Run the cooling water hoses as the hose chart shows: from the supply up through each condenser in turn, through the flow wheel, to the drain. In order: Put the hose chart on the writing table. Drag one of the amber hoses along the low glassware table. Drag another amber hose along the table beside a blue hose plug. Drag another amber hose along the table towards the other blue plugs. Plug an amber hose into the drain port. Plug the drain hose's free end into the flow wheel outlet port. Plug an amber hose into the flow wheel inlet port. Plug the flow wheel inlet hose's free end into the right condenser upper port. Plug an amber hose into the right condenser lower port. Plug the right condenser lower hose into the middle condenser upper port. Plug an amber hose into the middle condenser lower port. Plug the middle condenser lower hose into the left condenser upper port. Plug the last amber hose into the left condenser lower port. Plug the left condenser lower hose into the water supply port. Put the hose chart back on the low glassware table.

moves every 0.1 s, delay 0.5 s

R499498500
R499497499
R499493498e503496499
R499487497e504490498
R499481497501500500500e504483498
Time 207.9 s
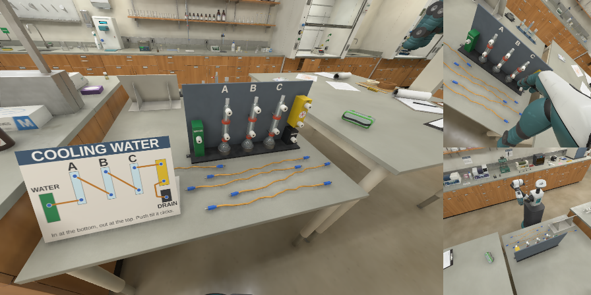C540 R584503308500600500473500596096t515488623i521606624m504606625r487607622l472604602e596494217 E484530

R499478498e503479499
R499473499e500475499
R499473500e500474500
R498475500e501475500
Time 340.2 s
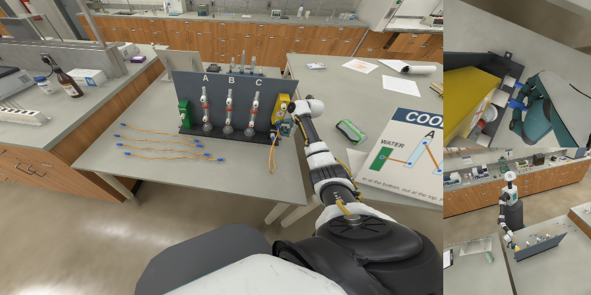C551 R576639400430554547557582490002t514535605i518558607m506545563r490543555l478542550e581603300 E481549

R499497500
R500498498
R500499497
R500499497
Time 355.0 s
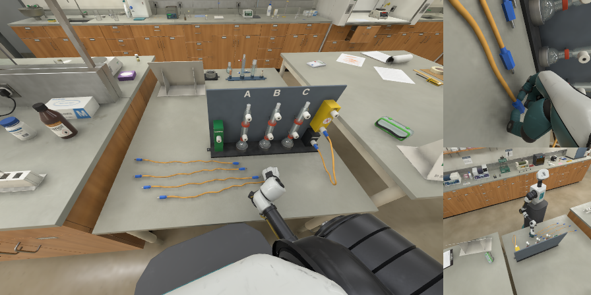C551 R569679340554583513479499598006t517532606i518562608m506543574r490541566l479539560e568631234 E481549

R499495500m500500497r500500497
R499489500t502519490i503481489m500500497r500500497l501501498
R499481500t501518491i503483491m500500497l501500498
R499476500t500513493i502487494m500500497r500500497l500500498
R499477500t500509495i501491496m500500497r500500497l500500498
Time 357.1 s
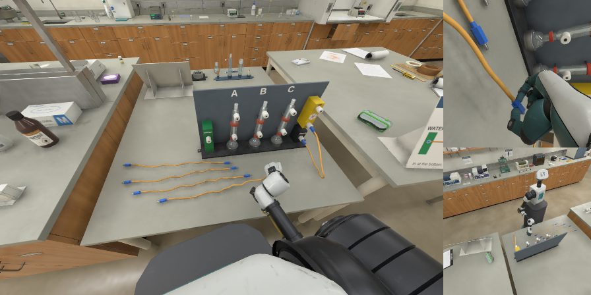C551 R570668339554583512479500598003t518533606i519559607m506545562r490542556l478542551e572629235 E481549

hold
hold
hold
hold
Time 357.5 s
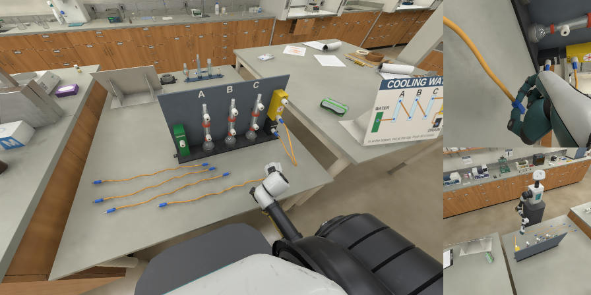C551 R569668339554583512479500598003t518533606i519559607m506545562r490542556l478542551e571630234 E481549

hold
hold
hold
hold
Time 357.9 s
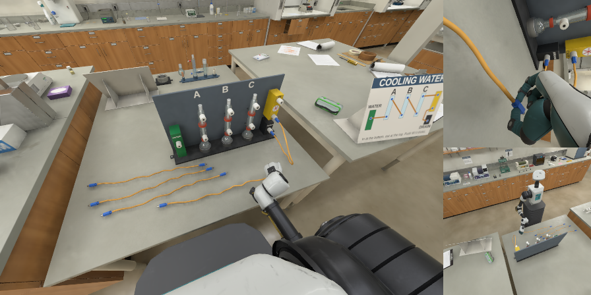C551 R569668339554583512479500598003t518533606i519559607m506545562r490542556l478542551e572630234 E481549

R499490503499499499500
R500483508498497497500
R500479515497493494500t501510495i500491496
R500480520495491492500t501509495i500492496
R500481524493489490500
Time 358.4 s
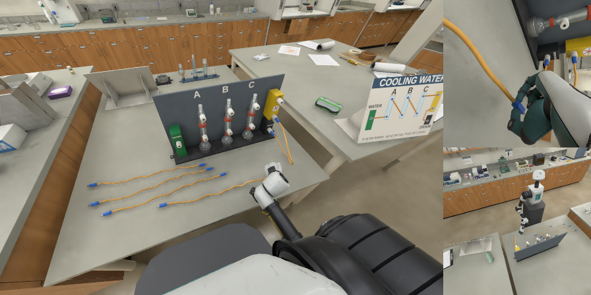C551 R569668339554583512479500598003t518533606i519559607m506545562r490542556l478542551e571630234 E481549

R501483527492487489500
R501484528493486489500t501510495i502491496
R501483529493486488500
R501482528493486489500t501512493i502489494
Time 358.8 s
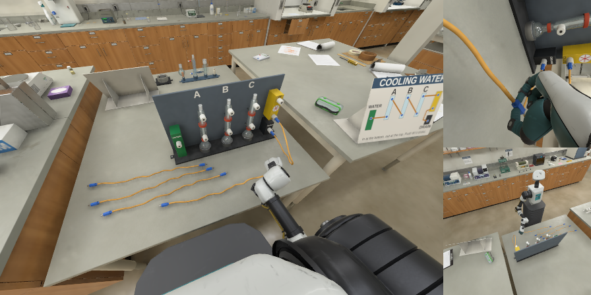C551 R570660345559579513471506595003t518533606i518559607m506545562r490542556l478542551e572630241 E481549

R501482528492485489500t501514492i502487493
R502482527493485489500t501516491i503486492
R502480527493485489500t501518489i503484490
R502479526493485490500t501520488i504482489
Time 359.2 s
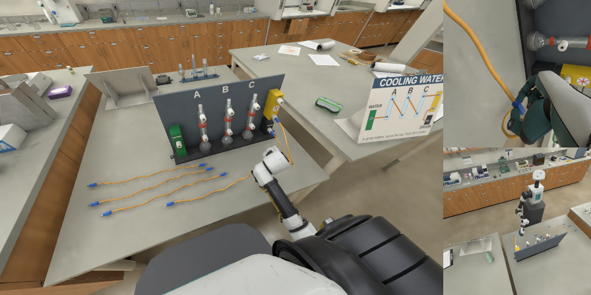C551 R571653358570569518454524585003t519533606i519559607m506545562r490542556l478542551e571630255 E481549

R503478525493485490500t501518489i504484490r500501499l500500499
R504478524493485489500t501518489i503483490
R505478523493485489500t500516490i503485491
R505478522492485490500t500513493i502488494l500501500
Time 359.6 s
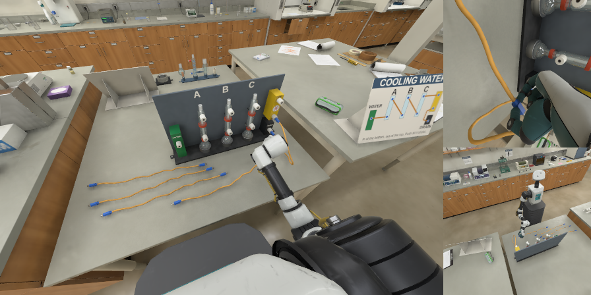C551 R572646368575561526443539572003t519534606i518559607m506545562r490542556l478542551e568629268 E481549

R506478521492486490500t499508496i501492496
R507479519492486490500
R508479518492485490500
R509478517492485491500
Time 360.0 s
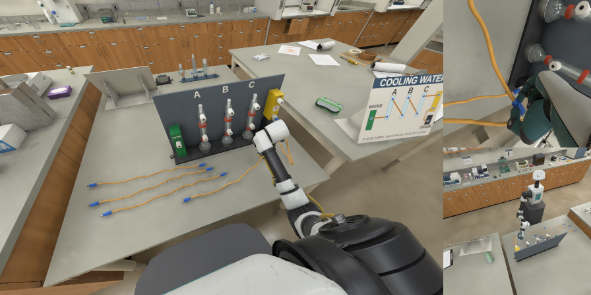C551 R575636381577552538436557551003t519534606i519559607m506545562r490543555l478542550e567625279 E481549

R510478516492485491500
R510478516492485491500
R510478516492485491500
R509478516492484492500
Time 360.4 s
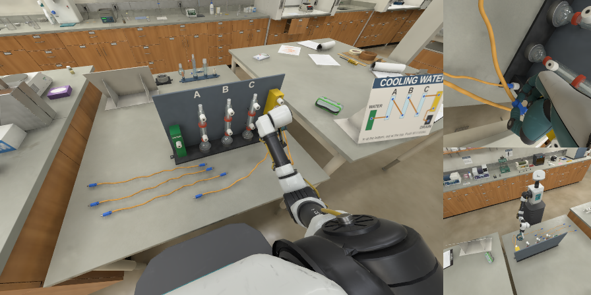C551 R578629389575546547436570533003t519534606i518559607m506545562r490543555l478542551e565619290 E481549

R509479517492484492500t500510495i502491496l501499500
R507481518493486493500
R504484518494489495500
R499488516496492497500
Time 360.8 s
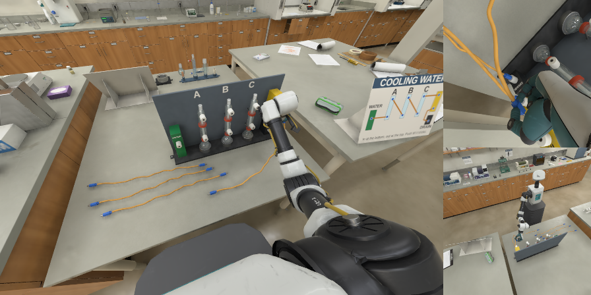C551 R582621396570543557442580511003t518534606i518559607m506545562r490543555l478542551e565612299 E481549

R496492513497495498500
R496496507
R498497502
hold
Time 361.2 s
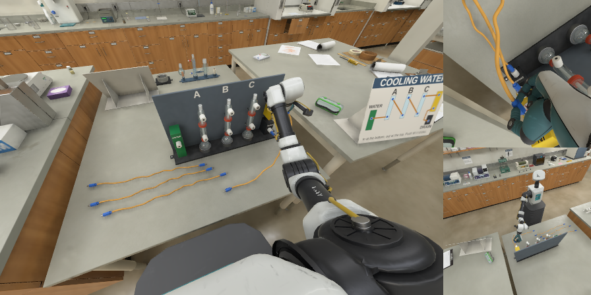C551 R585613406561543567450586489003t518534606i519559608m506545562r490543555l478542551e562604308 E481549

hold
hold
hold
hold
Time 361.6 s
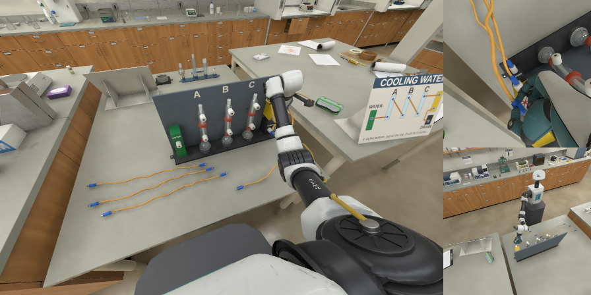C551 R584612409559544568452586486003t518534606i519559608m506545562r490543555l478542550e559600311 E481549

R500498497
hold
hold
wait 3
Rt500511495i501489495
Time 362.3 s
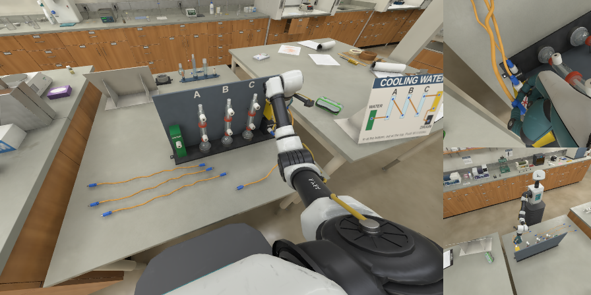C551 R584612408559544568451586486003t518534606i519559608m506545562r490543555l478542550e560601311 E481549

Rt501513493i502487493
Rt501515492i502486492
Rt501511495i502490495
Ri499490494
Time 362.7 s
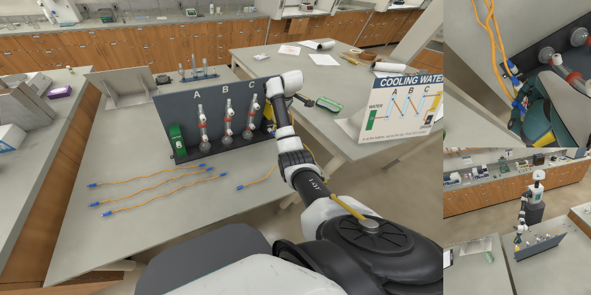C551 R584612408559544568451586486003t518534606i519559608m506545562r490543555l478542550e560601311 E481549

Rt501509496i497491495
Rt501510495i499491495
Rt501510495
hold
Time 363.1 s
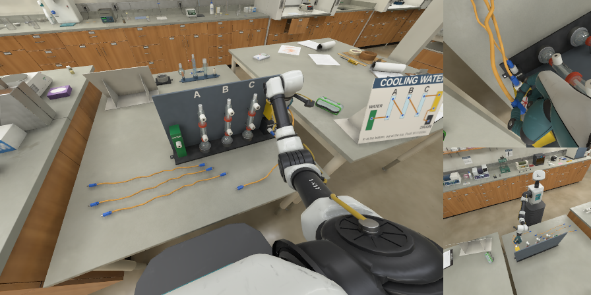C551 R584612408559544568451586486002t518534606i523558608m506545562r490543555l478542550e560601311 E481549

hold
hold
hold
hold
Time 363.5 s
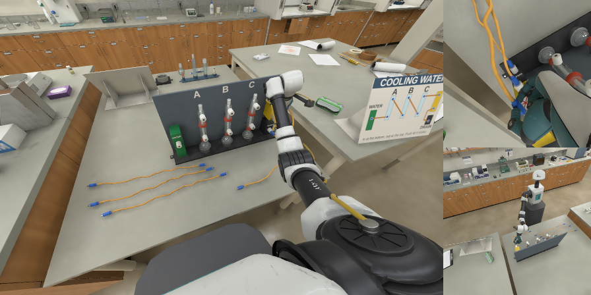C551 R584612408559544568451586486003t518534606i518558608m506545562r490543555l478542550e560601311 E481549

hold
hold
R500497498498501499500
R500497497496501498500
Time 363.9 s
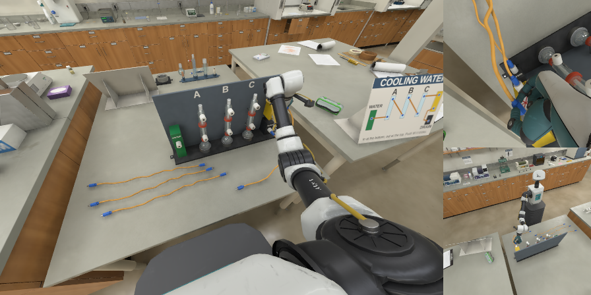C551 R584612408559544568451586486003t518534606i518558608m506545562r490543555l478542550e560601311 E481549

R499498498494502497500
R499498498493502497500
R499498498493502498500
R500497497495502498500
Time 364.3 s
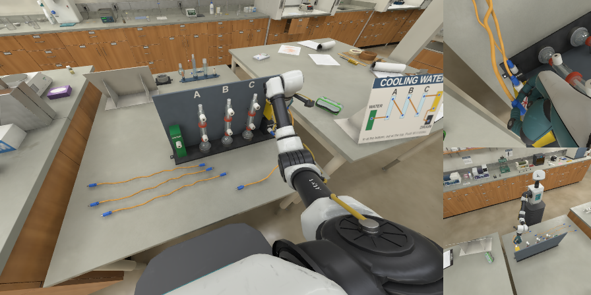C551 R584612408559544567452586486003t518534606i518558608m506545562r490543555l478542550e559600311 E481549

hold
R499498498
hold
hold
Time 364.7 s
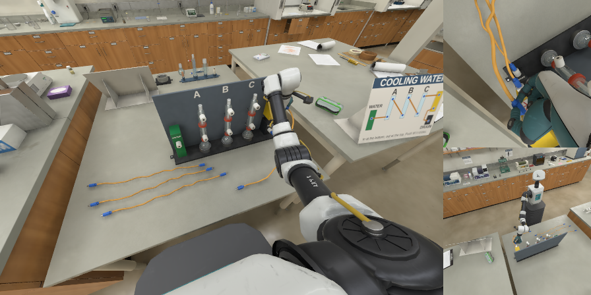C551 R584612408562548562454587480003t519534606i518558608m506545562r490543555l478542550e555596315 E481549

hold
hold
hold
hold
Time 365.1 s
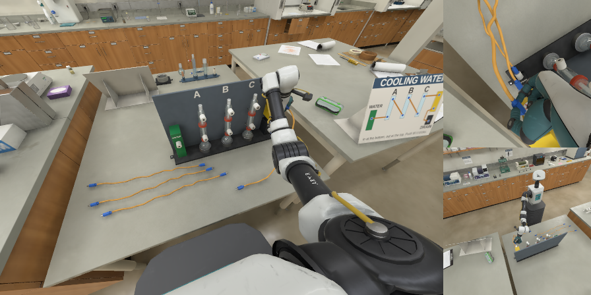C551 R584612407564549559455586477003t519534606i518558608m506545562r490543555l478542550e554596315 E481549

R499498500498500499500
R499498501496500498500
R498498502496500498500
R497498502
R497497503500500500500
R498497503
R498497503
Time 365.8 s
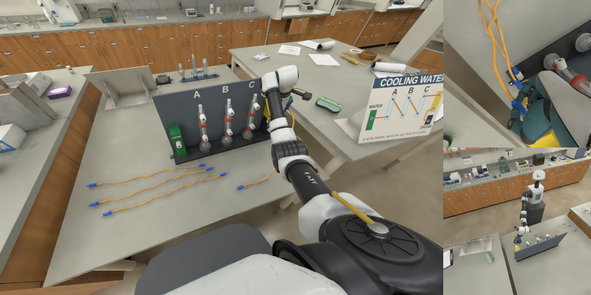C551 R584612408565550558456586475003t519534606i518558608m506545562r490543555l478542550e552594317 E481549

R497498503
R497498504
R497497504
R497496505t499512494i502488493
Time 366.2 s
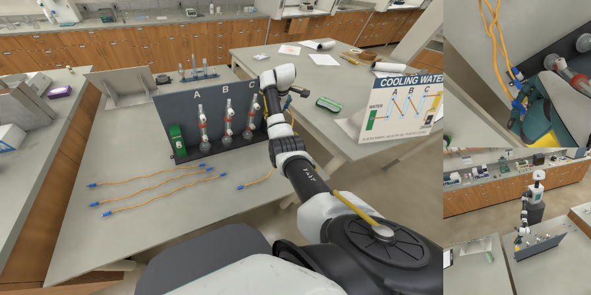C551 R584612410565550557457586474003t519534606i518558608m506545562r490543555l478542550e551591319 E481549

R497496506t499514493i503486492
Rt499516492i503485491
Rt500517490i504483489
Rt500519489i504481488
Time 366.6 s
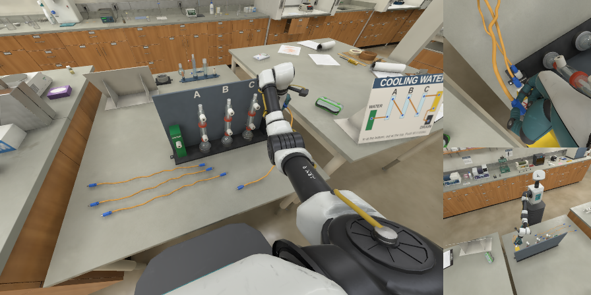C551 R583612412565550557457586474003t519534606i518558608m506545562r490543555l478542550e549589320 E481549

R498497502t501520488i504480487
hold
hold
hold
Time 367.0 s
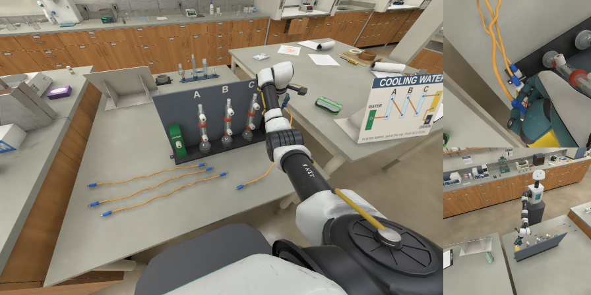C551 R583612413565550557457586473002t519535606i519559608m506545562r490543555l478542550e548587321 E481549

R497496503
R497496505
R496495509
R495495511
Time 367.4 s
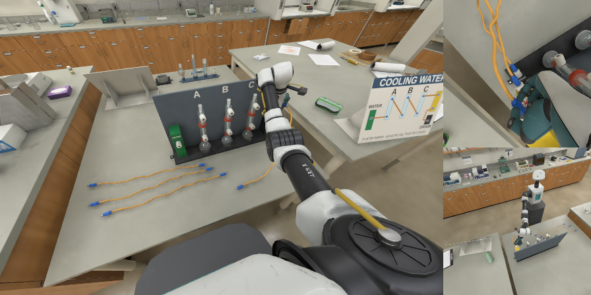C551 R583612413565550557457586473002t519535606i518559608m506545562r490543555l478542550e548587321 E481549

R494495510
R495496508
hold
R496496505
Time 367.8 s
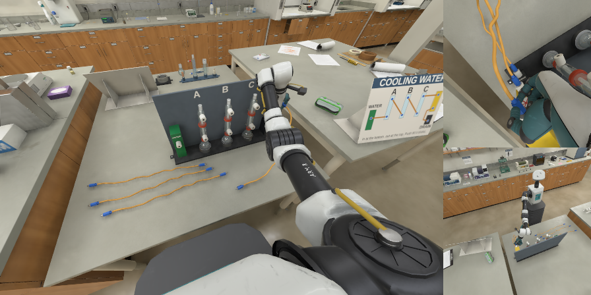C551 R582612414565551556457586473001t520536605i518559608m506545562r490543555l478542550e547585323 E481549

R497497501
R499498497
R499498496
R499498495
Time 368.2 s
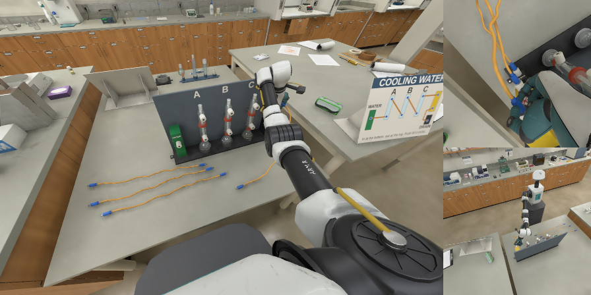C551 R582612415565550557457586473001t521536605i518559608m506545562r490543555l478542550e546583324 E481549

R499498495
hold
hold
Rt501515491i504484490
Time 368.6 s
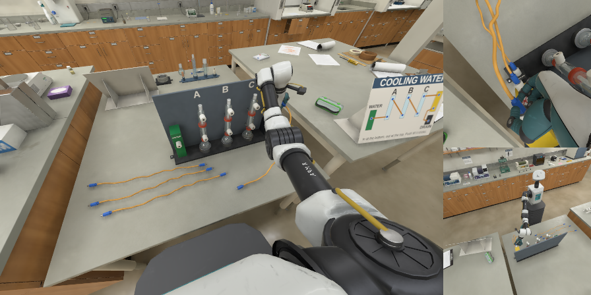C551 R582612414565550557457586474001t520536606i518559608m506545562r490543555l478542550e548586321 E481549

Rt500505497i501494497
Rt500499500i500501500
Rt500497500i500503500
Rt500495500i499505499
Rt499492500i499508499m500499505r500498504l500499503
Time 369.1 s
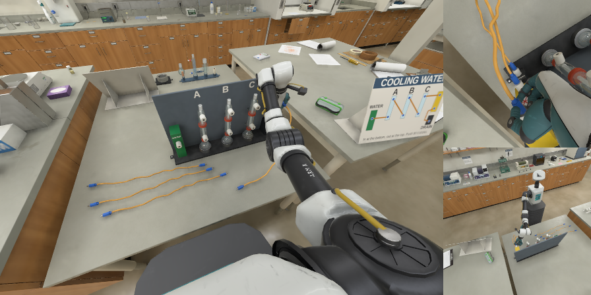C551 R582612413565550557457586474002t519535606i518559608m506545562r490543555l478542550e548587320 E481549

Rt498492500m500498507r500499503
Rt499496501i500503500m500499508r500498507l501498506
R499498498t499500500m500500506r500499503l501499503
R495494492m500500505r500497504l500500502
R491491483r500498503l500500502
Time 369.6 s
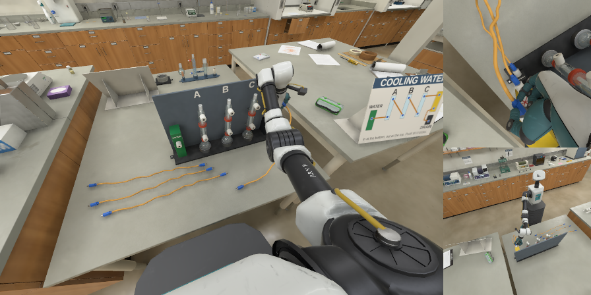C551 R582612413565550557457586474012t519528606i517566608m506544565r490542557l478541552e548587321 E481549

R486495475501504504500m500500502r500499503
R483503471501508507500
R484512471501511510500r500501501l500500502
R485520473501513512500r500501501
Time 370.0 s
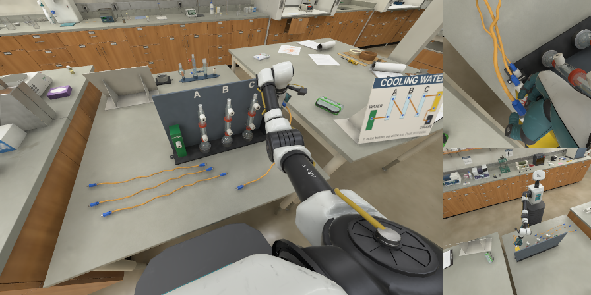C551 R582612412565550557457586474014t517526606i517568608m506543572r490541562l479540556e548588320 E481549

R486524474500515514500r500501501
R486525475500515514500l501500501
R486525475499515513500
R486525475498515513500
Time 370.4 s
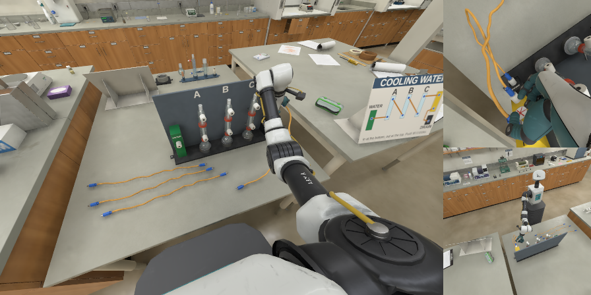C551 R576613401565555552447582479014t517527606i517568608m506543574r490539565l478539558e551598314 E481549

R485524475498515513500
R485524475498514513500
R484524474497514513500
R484523473497515512500
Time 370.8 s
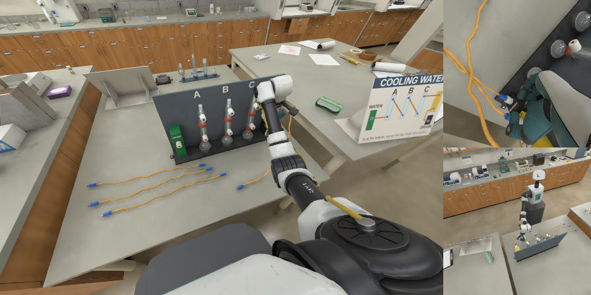C551 R570625390563568538429570493014t517527606i517568608m506543574r490540566l479539559e556607307 E481549

R483522474497515512500
R482521473496515513500
R481520474496515513500
R482519474497515512500
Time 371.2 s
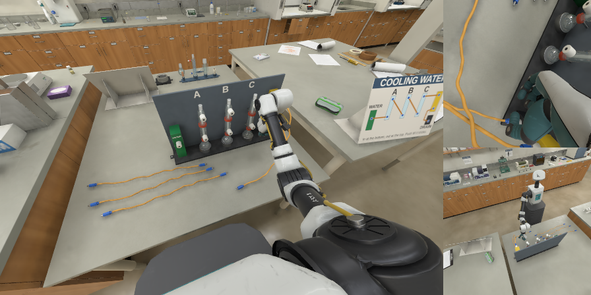C551 R563636380556580523417556507014t517527606i517568608m506543574r490540566l479539560e562614299 E481549

R482518475497515512500
R483516476497515513500
R483515477497515513500
R484514477497515512500
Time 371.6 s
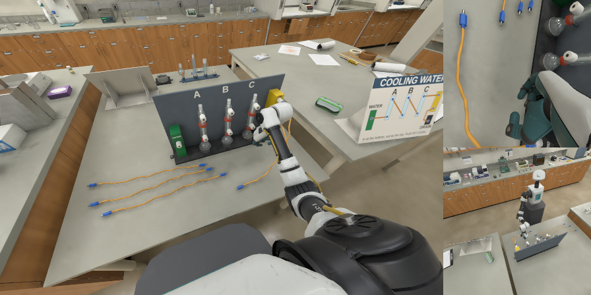C551 R554648367542590506412540525014t517527606i517568608m506543574r490540566l479539560e568619289 E481549

R484513478497515512500
R485511479497515512500
R487509480497515512500
R487508481497515513500
